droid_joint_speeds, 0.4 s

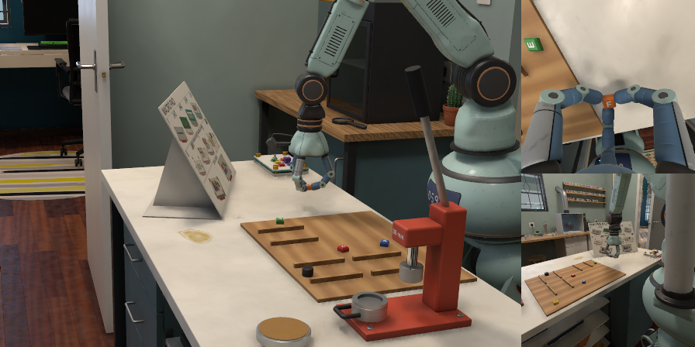R joints 12 29 121 4 23 122, 390 -91 57, 0 0 -100, -74 -67 0, 18, tips 0 -17 132, 15 9 132, -14 8 132. Torso joints 285. Base. Camera 1094 1587 590, -32 -91 -26, -95 32 2

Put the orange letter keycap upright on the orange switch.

[0.64, 0.08, -0.14, 0.18, 0.12, -0.83, 0.98, 0.000, 0.000, 0.000, 0.000, 0.000, 0.000, 0.000, 0.000, 0.000, 0.000, 0.000, 0.000, 0.000]
